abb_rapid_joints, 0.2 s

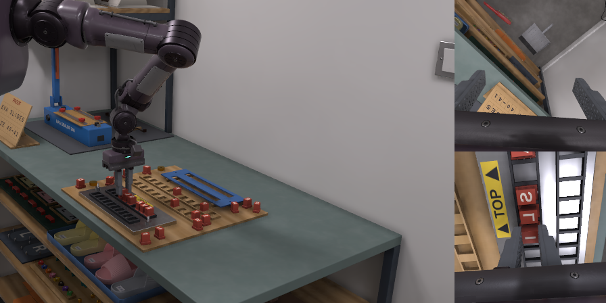R joints 21 86 -67 123 -50 -27 70, 248 -342 53, 0 -1 -100, -72 69 0, 19. L joints -28 130 31 111 -72 30 136, 443 320 364, 0 0 -100, 0 100 0, 110. Torso joints 885. Base. Camera -1255 -801 683, 95 10 -31, 13 -99 5
T_ROB_R: MoveAbsJ [20.7,86.0,-67.2,122.8,-50.4,-26.9,70.0], vmax, fine, tool0;
T_ROB_R: g_MoveTo 18.8;
T_ROB_L: MoveAbsJ [-28.1,130.1,30.5,111.3,-72.0,30.3,136.5], vmax, fine, tool0;
T_ROB_L: g_MoveTo 110.0;
Set_torso [884.8];
Set_base [0.0,0.0,0.0];

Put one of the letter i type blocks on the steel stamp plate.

T_ROB_R: MoveAbsJ [20.4,85.2,-67.5,121.9,-49.6,-27.3,69.4], vmax, fine, tool0;
T_ROB_R: g_MoveTo 0.0;
Set_base [0.0,0.1,0.0];
